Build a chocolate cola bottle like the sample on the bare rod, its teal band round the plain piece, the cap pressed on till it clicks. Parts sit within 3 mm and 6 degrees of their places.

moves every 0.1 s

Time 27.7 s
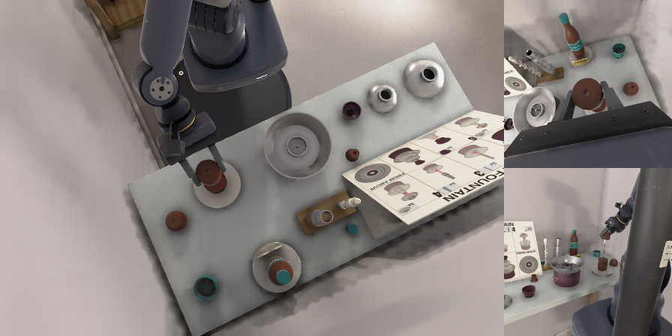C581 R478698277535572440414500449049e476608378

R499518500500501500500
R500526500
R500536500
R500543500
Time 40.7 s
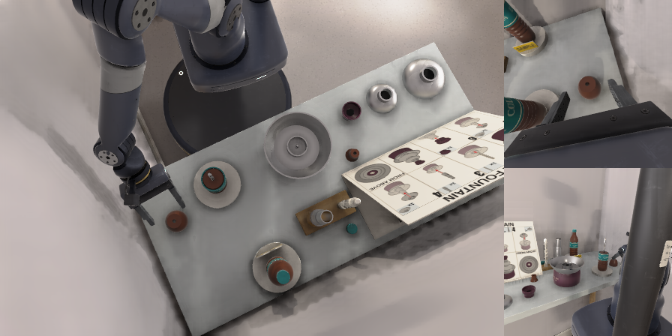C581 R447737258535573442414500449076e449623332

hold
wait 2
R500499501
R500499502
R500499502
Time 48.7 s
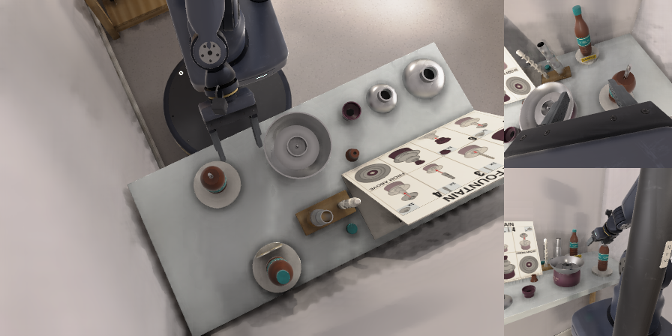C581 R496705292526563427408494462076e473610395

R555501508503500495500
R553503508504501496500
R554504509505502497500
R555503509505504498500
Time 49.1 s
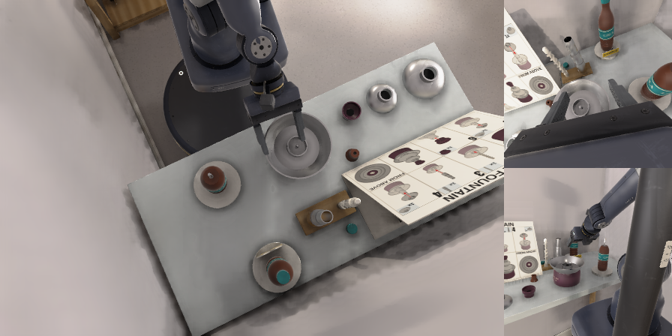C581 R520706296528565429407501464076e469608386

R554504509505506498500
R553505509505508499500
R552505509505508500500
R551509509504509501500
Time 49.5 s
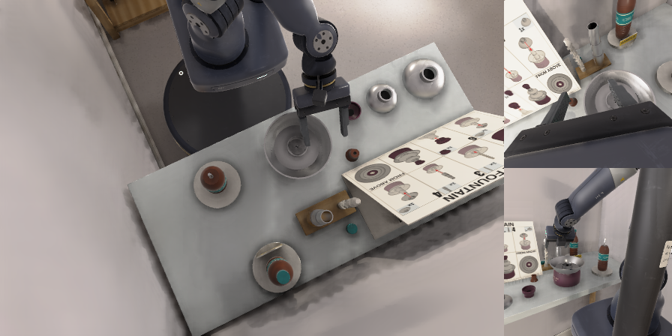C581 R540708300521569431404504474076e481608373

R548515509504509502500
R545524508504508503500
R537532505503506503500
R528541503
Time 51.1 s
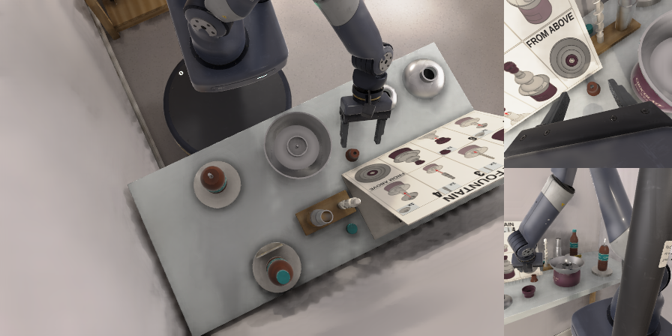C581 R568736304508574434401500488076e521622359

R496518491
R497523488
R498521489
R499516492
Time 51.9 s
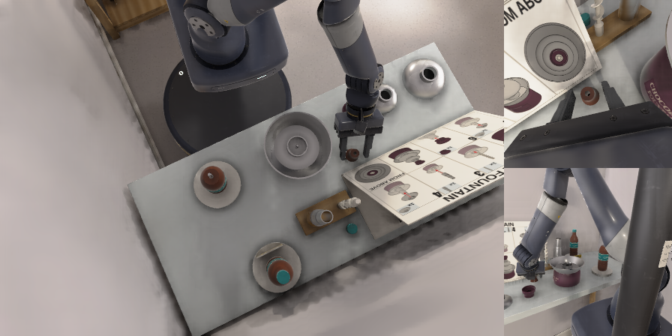C581 R568748298508574434401500488052e529629352

R499499500500500500460
R499500500500500500460
R499500500500500500460
R499499500500500500460
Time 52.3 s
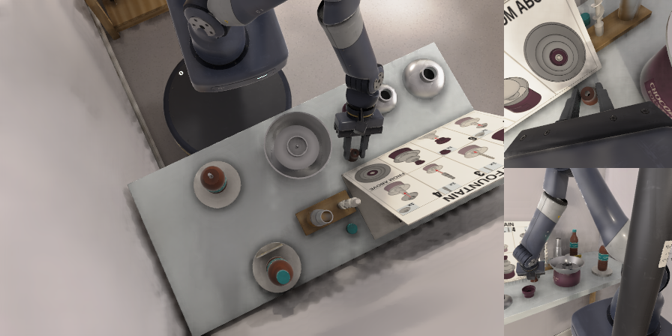C581 R568748298508574434401500488029e529629351

hold
hold
R499497500
R498485499
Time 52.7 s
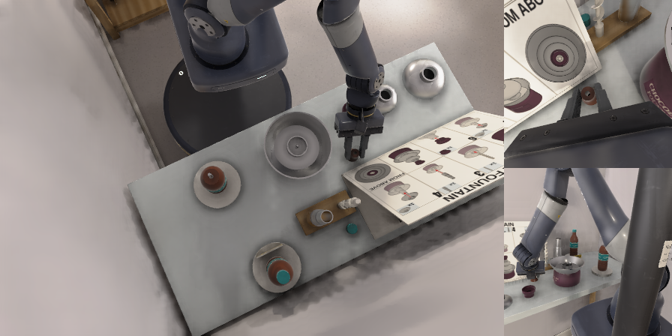C581 R568747298508574434401500488027e528629352

R497471497
R492458495500499499500
R487451494499498497500
R482450494498495494500
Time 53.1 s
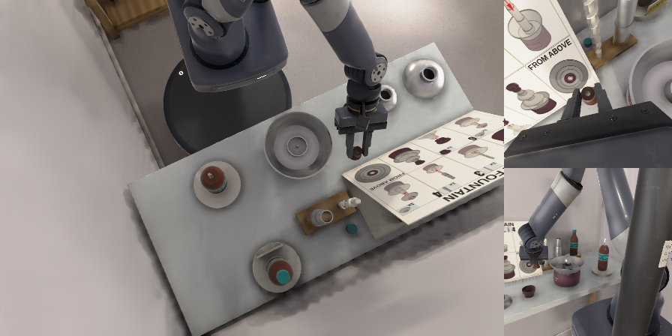C581 R564728295512573433401503485027e515619356

R477452492496491491500
R470455491495489491500
R464461492496489493500
R458467492496489494500
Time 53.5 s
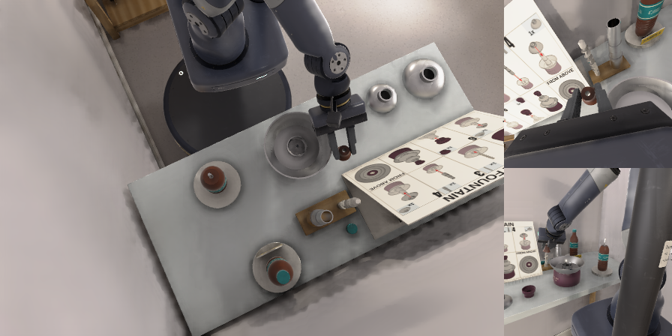C581 R550710292532567433406514468027e489609365

R454474492495491496500
R451477491495492498500
R452479490495493499500
R457484491496495501500
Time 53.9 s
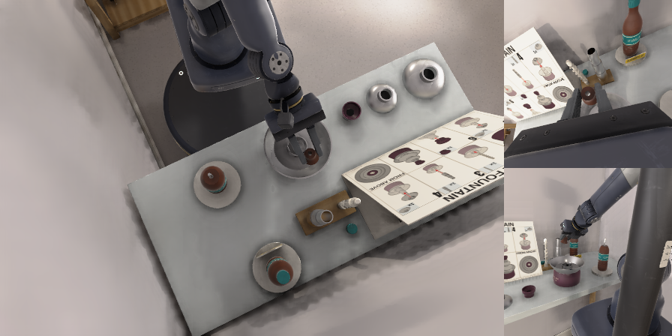C581 R529700288543561433411514456027e474608379

R463489493498497503500
R464491493499497504500
R457491491499497505500
R449490489500497506500
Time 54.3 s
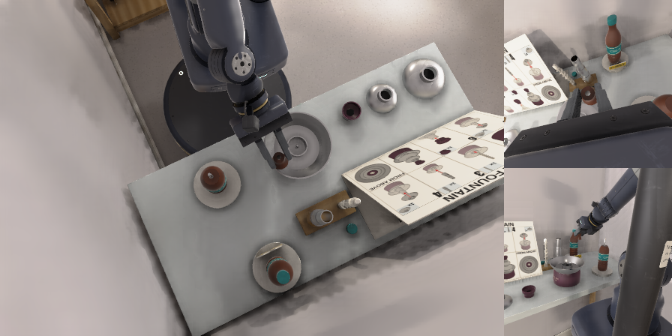C581 R511696284543562434413508451027e473608388

R445491488501498507500
R446494488503499508500
R446497489505499508500
R448499490506500507500
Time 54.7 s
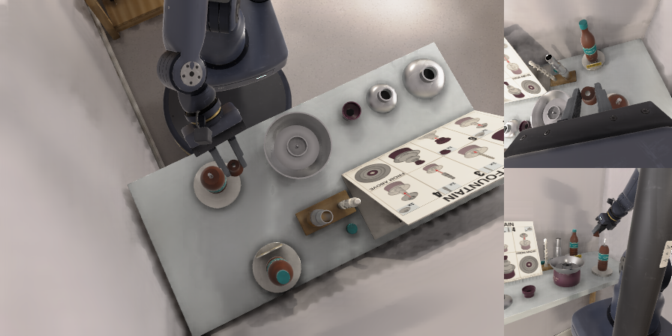C581 R491694280538569438414501449027e477608387

R457502491505501505500
R471503494504501503500
R485502497
R496501498501501501500
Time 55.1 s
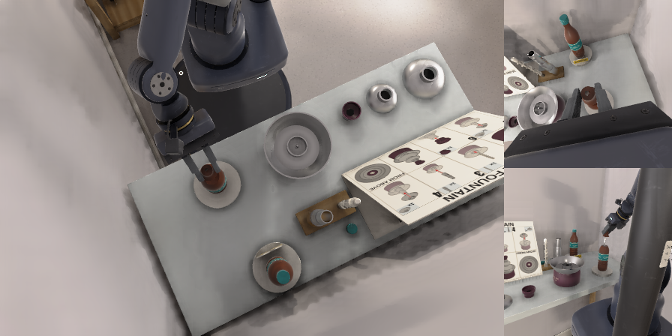C581 R477694278534574442414500450027e477608381

hold
R500500500
hold
R500504499
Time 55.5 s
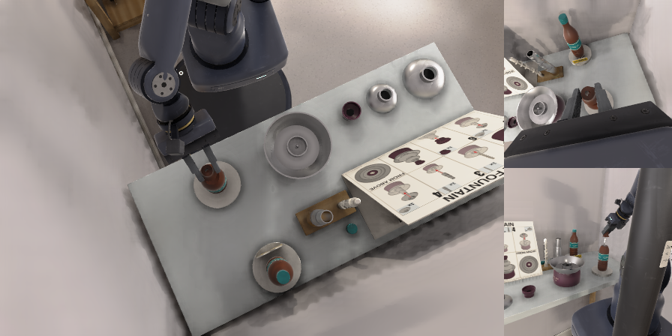C581 R477695278533575442413500450027e477608381

R500510499
R500512499
R500512500
R500517500
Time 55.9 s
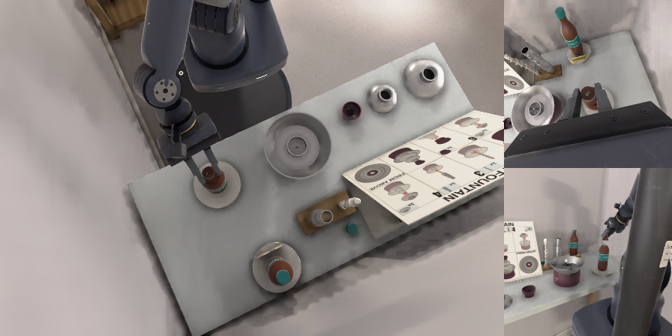C581 R477700277533574442413500450027e476608378

R500521500
R500520500
R499515500
R499508500
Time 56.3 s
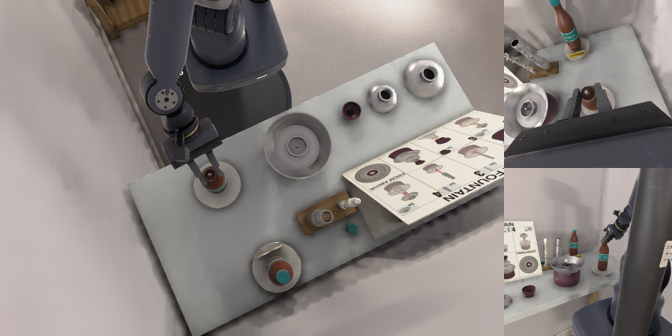C581 R477707277533574442413500450027e474608372

R500502500
hold
hold
R500500500500500500523
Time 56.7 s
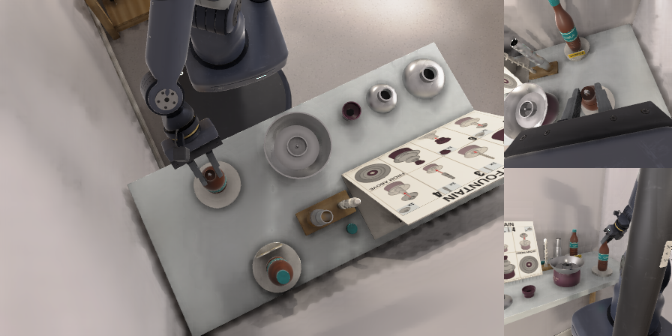C581 R477708277533574442413500450027e474608371

hold
hold
hold
hold
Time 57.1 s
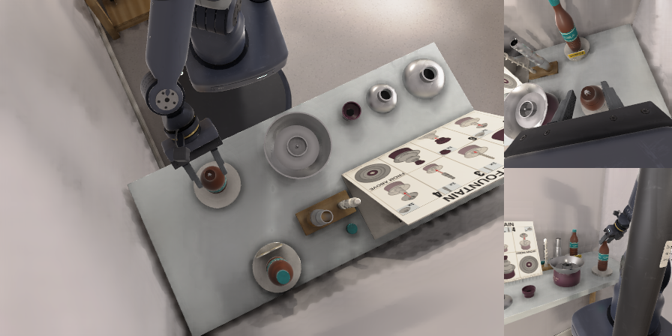C581 R477708277533574442413500450050e474608371

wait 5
R500501500
hold
hold
hold
R506494494497492504500
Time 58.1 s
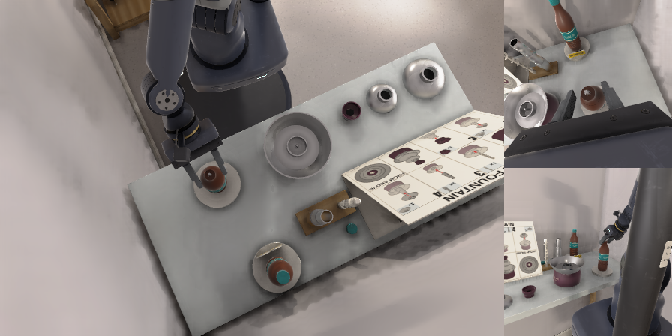C581 R477708277533574442413500450050e474608371

R513488488494484508500
R520485485491477511500
R525485484490473513500
R527485484489470514500
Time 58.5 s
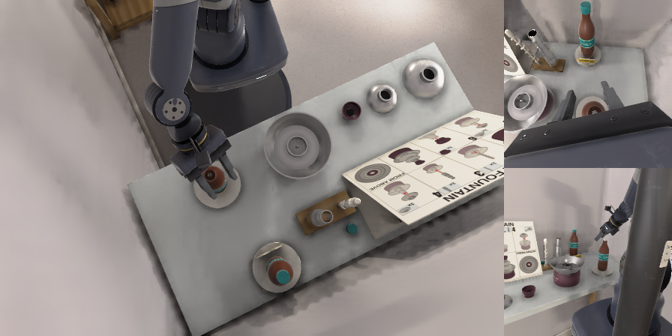C581 R486702271540573445435480426050e474608369

R526487486489470514500
R526489487488470514500
R526490488488470514500
R525491489488470514500
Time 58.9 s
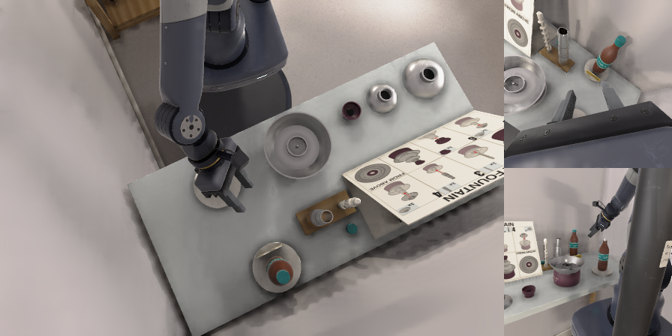C581 R497697265548574452481456412050e475609364

R524492489488470514500
R524493490488469513500
R524494491488470512500
R524495491487470513500
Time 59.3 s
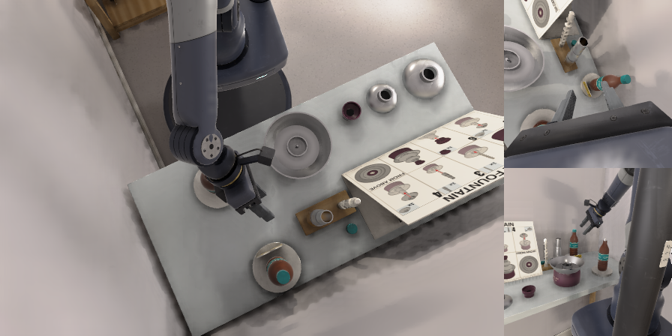C581 R508694261552576462531441425050e476610357

R524495492487470512500
R524496492487469512500
R523497493487469512500
R523498493487469511500
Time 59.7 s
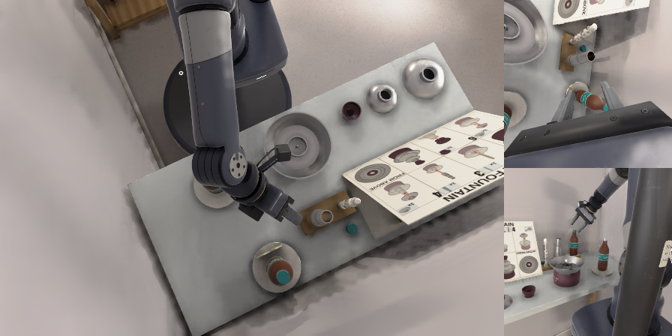C581 R519693257553580471570440462050e478612350

R523499493487469510500
R523499494487469510500
R524499494487469510500
R524500494487469510500
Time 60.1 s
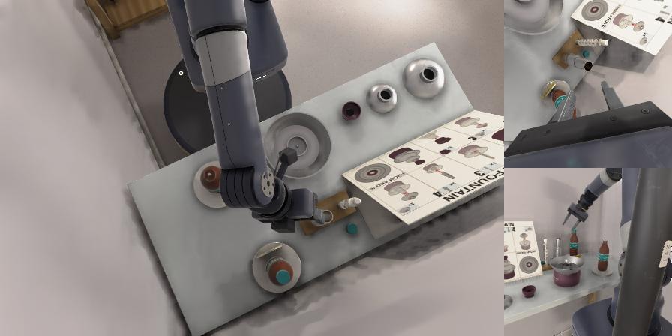C581 R529693254552583481585449511050e482614343

R524502494488469509500
R524502495488468509500
R524503494488468509500
R524505494488468508500
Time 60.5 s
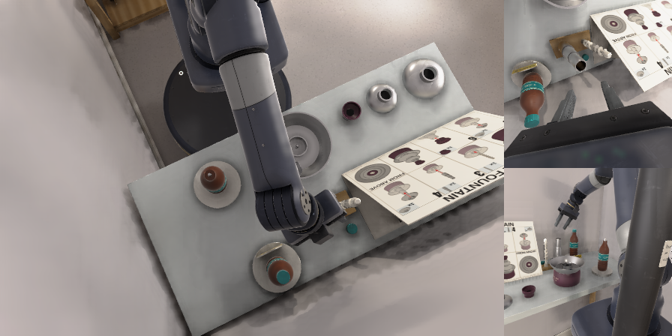C581 R540694251547588489574467559050e488619335

R524507494488468508500
R524509495489468508500
R524511495490468507500
R524515495490467507500
